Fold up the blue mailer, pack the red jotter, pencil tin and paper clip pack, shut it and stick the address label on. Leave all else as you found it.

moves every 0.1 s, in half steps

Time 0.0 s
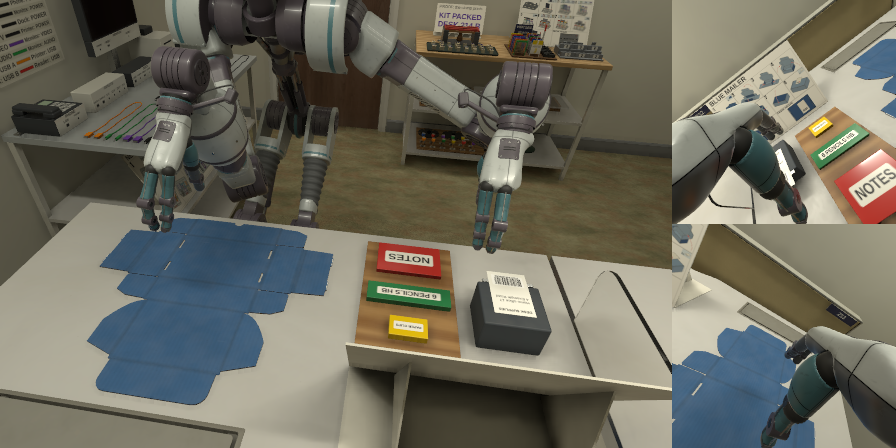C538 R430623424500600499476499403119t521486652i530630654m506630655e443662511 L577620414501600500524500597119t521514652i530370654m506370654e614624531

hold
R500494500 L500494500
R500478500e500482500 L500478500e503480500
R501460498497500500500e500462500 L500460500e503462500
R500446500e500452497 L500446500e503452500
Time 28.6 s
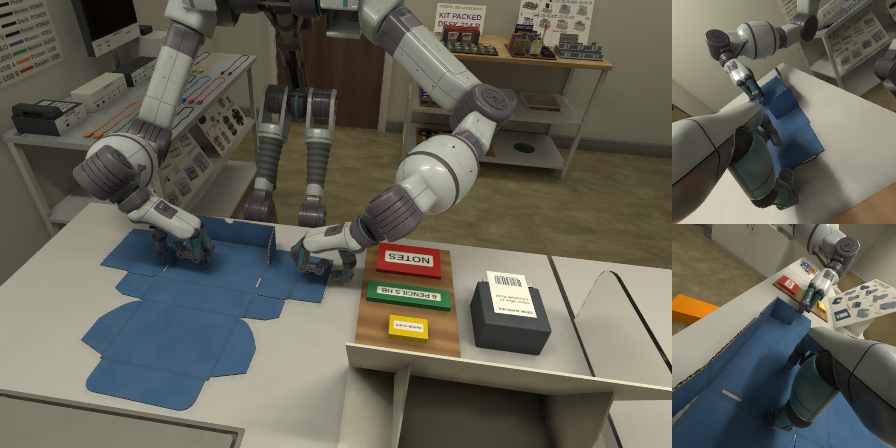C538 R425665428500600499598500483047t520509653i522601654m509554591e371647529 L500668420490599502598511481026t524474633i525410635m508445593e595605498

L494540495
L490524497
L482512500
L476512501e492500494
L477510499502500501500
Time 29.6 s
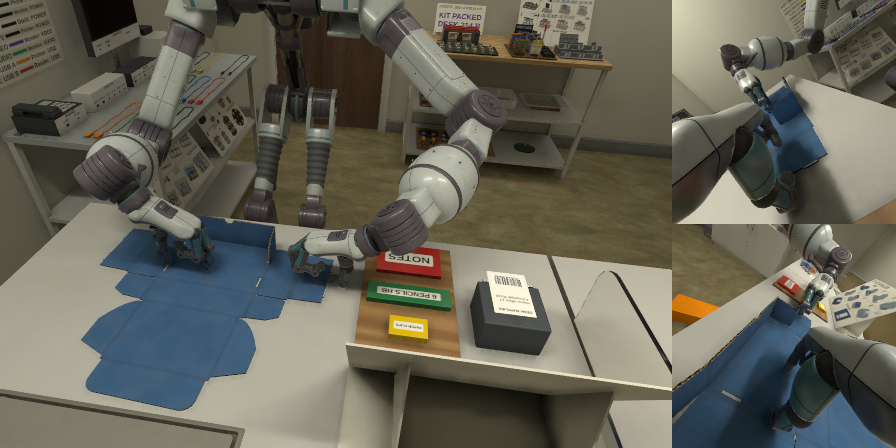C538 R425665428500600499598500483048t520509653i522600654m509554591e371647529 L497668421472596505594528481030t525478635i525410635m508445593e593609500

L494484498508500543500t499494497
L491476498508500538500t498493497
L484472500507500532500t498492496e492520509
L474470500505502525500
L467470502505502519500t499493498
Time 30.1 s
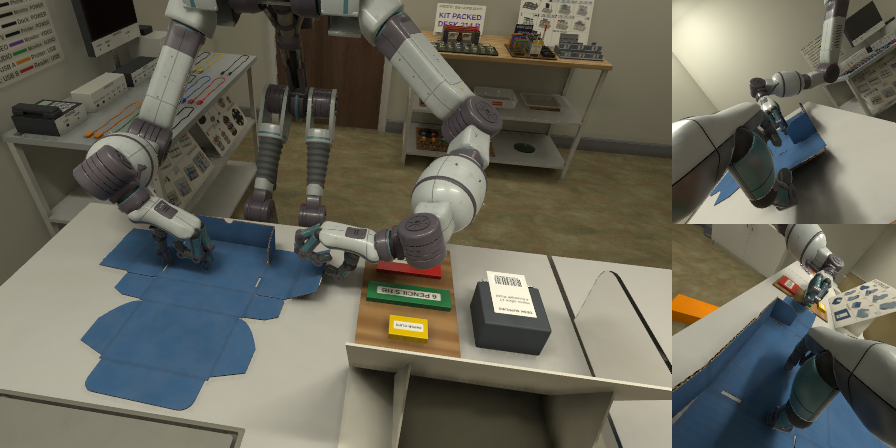C538 R425665428500600499598500483048t520508653i522600654m509554591e371647529 L496659421447584510582554484025t524473631i525410635m508445593e593614504

L452466505
L440462507t500497500
L427458507501502496500t500499501
L421458508499500492500t500500502e490484474
L419462511498500490500t500501503e489484473
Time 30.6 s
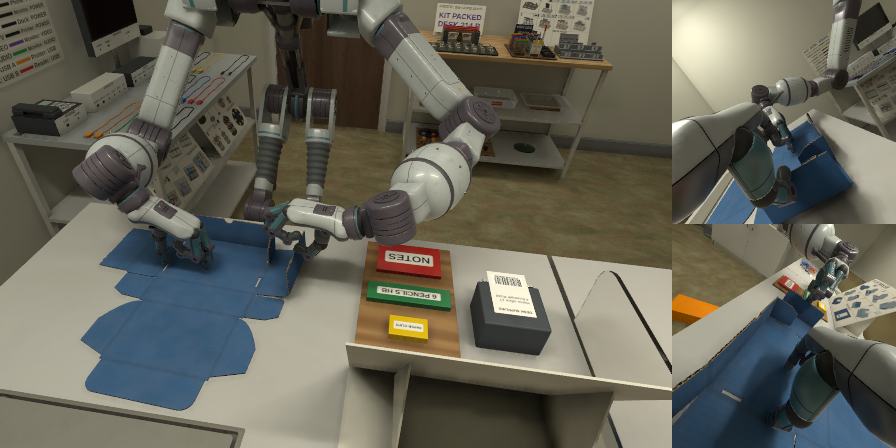C538 R425665428500600499598500483048t520509653i522601654m509554591e371647529 L479647424448585510584553484022t523470631i525410635m508445593e590613501

L419470511498500493500t500502503e480492473
L421484511500500497500t501503501e475502477
L438494506501500498500t501503500
L494502498
L553502486
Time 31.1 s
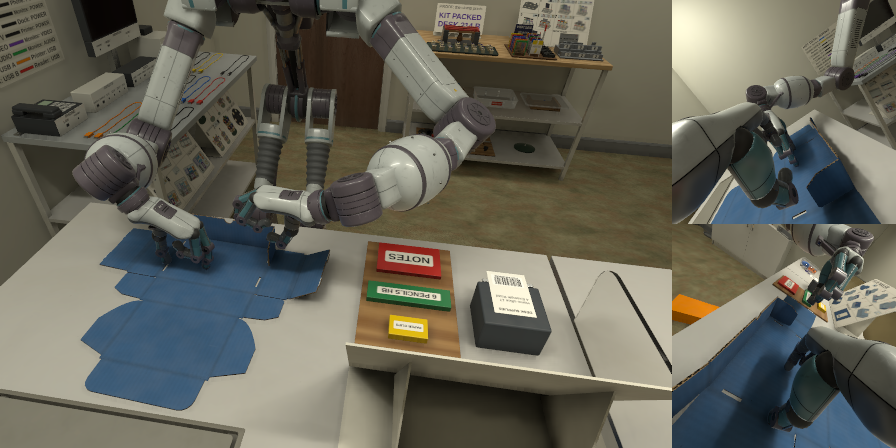C538 R425665428500600499598500483048t520509653i522601654m509554591e371647529 L468643427452587510585549483026t524473633i525410635m508445593e586612496

L592506477
L603508473e538480523
L600506466500500497500e534472512
L587496455499500489500
L539488431497500472500
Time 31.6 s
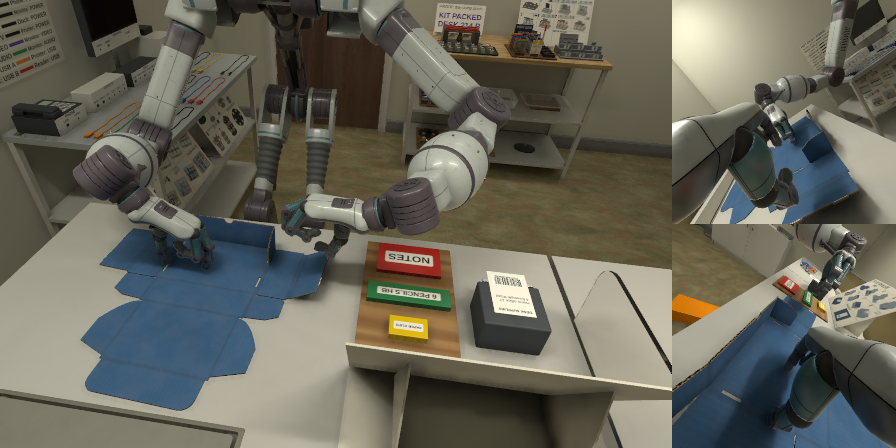C538 R425665428500600499598500483048t520509653i522600654m509554591e371647529 L493643418456589508588545483026t524474633i525410635m508445593e595607500

L487488409494502457500
L451512405493502455500
L442542416493500461500e418474417
L443568437494500469500
L449578455494498479500
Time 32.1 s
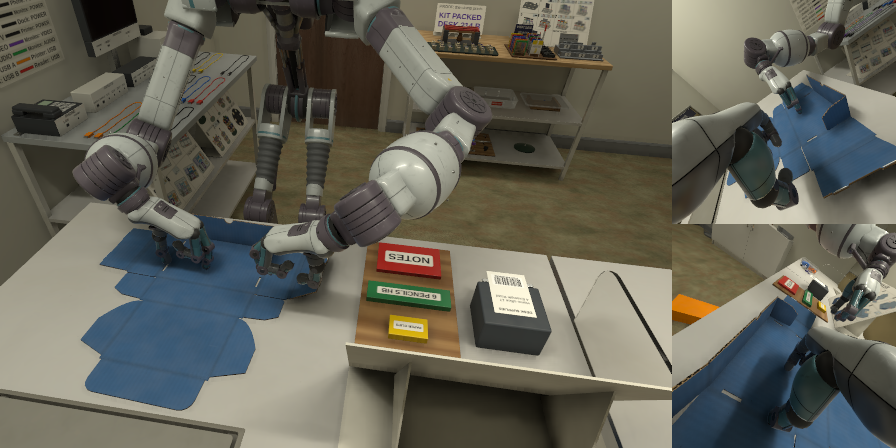C538 R425665428500600499598500483048t520509653i522600654m509554591e371647529 L482651398486599504597514481026t524474633i525410635m508445593e576600479

L460582480495498488500
L474570497497500495500
L486546501
L493522499
hold
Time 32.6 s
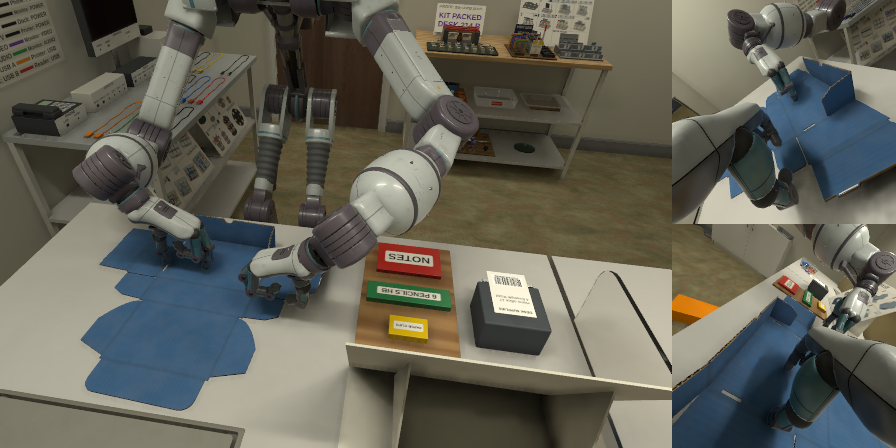C538 R425665428500600499598500483048t520509653i522600654m509554591e371647529 L478663398490599502598510481026t524474633i525410635m508445593e569605478

hold
L498506496
hold
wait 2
L494526498
L488544498
